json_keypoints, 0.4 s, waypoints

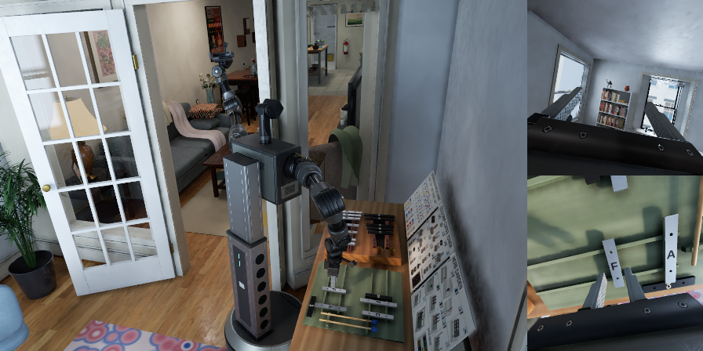R 0 -515 72, -1 2 -100, -84 -54 0, 32. L 175 490 1027, -63 -71 33, -75 66 -3, 110. Base. Camera -1086 -1409 1241, 57 71 -40, 76 -64 -6
{"right": {"points": [1.2, -517.0, 192.0, 22.2, -501.0, 72.1, -21.6, -529.1, 71.9]}, "left": {"points": [250.5, 575.1, 987.6, 126.1, 533.1, 1024.7, 224.0, 447.7, 1028.8]}, "base": [0.0, 0.0, 0.000]}

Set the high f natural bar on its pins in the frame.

{"right": {"points": [2.4, -515.1, 143.9, 24.8, -501.7, 23.9, -19.0, -529.8, 23.9]}, "left": {"points": [250.7, 575.4, 987.5, 126.3, 533.4, 1024.7, 224.2, 448.0, 1028.7]}}
